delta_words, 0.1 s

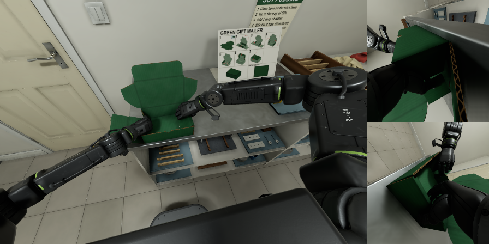R 13 488 415, -10 92 39, -97 -1 -23, 46, tips 13 13 104, 18 74 105, 3 69 105, -11 67 102, -23 68 92. L -178 487 387, -19 41 89, -98 -1 -20, 0, tips 17 -33 105, 14 -42 104, 5 -38 53, -9 -36 47, -19 -35 43. Base. Head -12 52. Camera 534, 0 79 62, 100 0 0

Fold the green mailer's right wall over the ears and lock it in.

R right 4 down 6 away 3 tipaway 3 tipright 1 close 3t500504500i500501500m500501500r500495500l500495500 L left 1 down 4 away 1 tipaway 2t502461474i508532476m500500500r500500500l501501501 B500500500
